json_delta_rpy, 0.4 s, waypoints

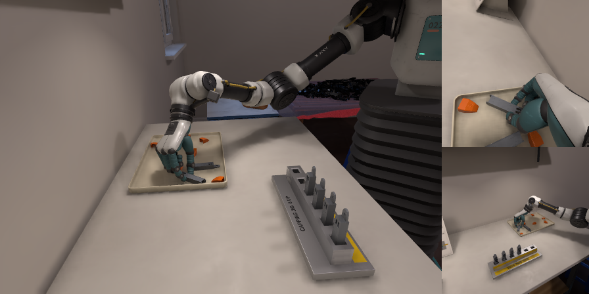R 598 -456 19, 0 27 -96, 100 2 0, 4, tips 15 32 124, 16 59 125, 7 44 72, -10 40 64, -21 40 58. Base. Camera 993 -53 366, -72 -53 -44, -58 82 -4

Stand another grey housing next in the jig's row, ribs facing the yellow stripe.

{"arm": {"position": {"x": 0.6, "y": 0.3, "z": 12.5}, "grip": 0.00, "thumb": {"thumb_x": 1.0, "thumb_y": 8.1, "thumb_z": -2.0}, "index": {"index_x": 1.0, "index_y": -6.1, "index_z": -2.0}, "middle": {"middle_x": 0.0, "middle_y": 0.0, "middle_z": -3.8}, "ring": {"ring_x": 0.1, "ring_y": -0.1, "ring_z": -4.3}, "little": {"little_x": 0.8, "little_y": 0.6, "little_z": -3.6}}, "base": {"forward": 0.1, "left": 0.2, "turn_left": 0.0}}
